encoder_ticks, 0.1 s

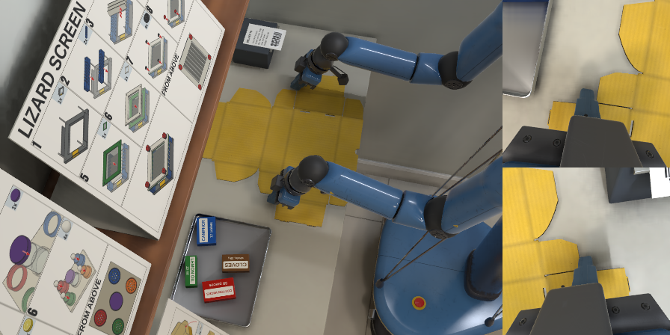R joints 1 11 86 1 -72 -3, 603 -222 897, 43 1 -90, 3 -100 0, 0. L joints -9 10 88 -4 -73 11, 590 152 897, 43 1 -90, 3 -100 1, 0. Torso joints 777. Base. Camera 428 880 2506, 13 -44 -89, -97 -23 -3
2061,2178,3031,2062,1224,2010,0,1947,2159,3053,1999,1221,2175,0,777,0,0,2048

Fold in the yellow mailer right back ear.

2027,2135,3083,2042,1214,2058,0,1975,2130,3087,2011,1212,2133,0,777,0,0,2048
